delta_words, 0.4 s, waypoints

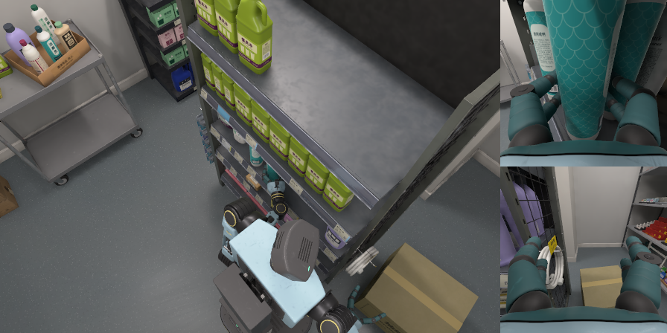R 423 1549 219, 77 0 64, 64 0 -77, 112, tips 19 -67 131, 19 67 130, -19 67 130, -19 -67 131. L 65 1555 830, -9 0 100, 100 -1 9, 56, tips 18 36 130, 19 -36 131, -19 -36 131, -19 36 131. Base. Camera 1655, -3 88 48, 100 3 0

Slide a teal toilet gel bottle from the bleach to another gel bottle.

R near 1 tipaway 0t500499500i500500500r500500500 L left 1 down 5 away 1 ccw 1 open 3t500502500i500497500m500497500r500503500 B500500500
